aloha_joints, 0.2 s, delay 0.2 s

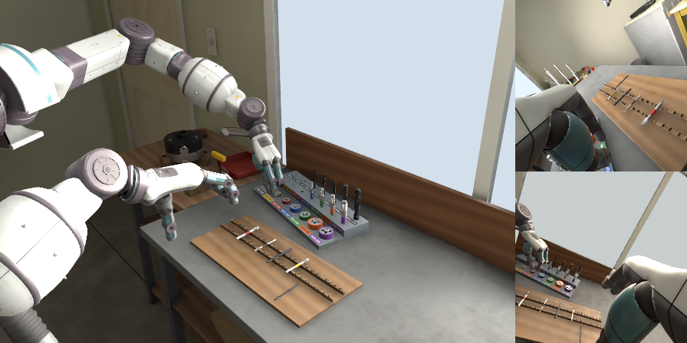R joints 92 34 -73 126 -134 53 -134, 577 162 282, 12 38 -92, 58 72 37, 119, tips 21 -14 152, 30 130 154, 6 130 154. L joints 72 98 -79 97 -23 35 87, 539 611 101, 22 -13 -97, -70 67 -25, 4, tips 21 -41 153, 24 -76 155, 9 -55 92. Torso joints 476. Base. Camera 1068 -556 790, -40 81 -44, 91 42 -5
[1.260, 1.713, -1.373, 1.694, -0.403, 0.610, 1.523, 0.03, 0.021, -0.041, 0.153, 0.024, -0.076, 0.155, 0.009, -0.055, 0.092, 1.612, 0.585, -1.276, 2.200, -2.334, 0.921, -2.344, 1.00, 0.021, -0.014, 0.152, 0.030, 0.130, 0.154, 0.006, 0.130, 0.154, 0.476, 0.000, 0.000, 0.000]

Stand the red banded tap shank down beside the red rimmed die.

[1.110, 1.659, -1.186, 1.797, -0.730, 0.637, 2.364, 0.04, 0.021, -0.040, 0.153, 0.024, -0.076, 0.155, 0.009, -0.055, 0.092, 1.612, 0.585, -1.276, 2.200, -2.334, 0.921, -2.344, 1.00, 0.021, -0.014, 0.152, 0.030, 0.130, 0.154, 0.006, 0.130, 0.155, 0.476, 0.000, 0.000, 0.000]
